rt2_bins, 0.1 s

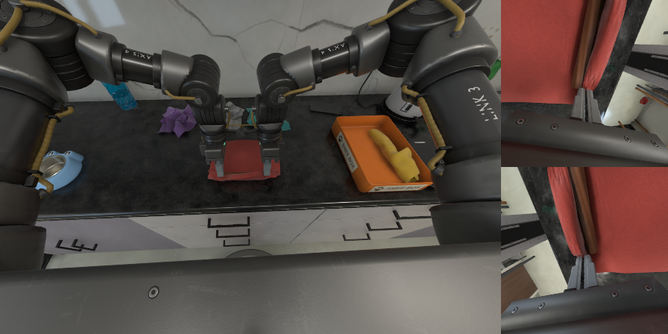R 417 -74 50, -31 0 -95, 95 -2 -31, 3. L 421 80 49, -31 0 -95, -95 1 31, 2. Base. Head -3 56. Camera 121 -3 518, 56 -3 -83, -5 -100 0

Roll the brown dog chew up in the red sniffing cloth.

0 132 127 127 128 135 128 255 131 128 127 128 137 128 255 128 128 128 128 128
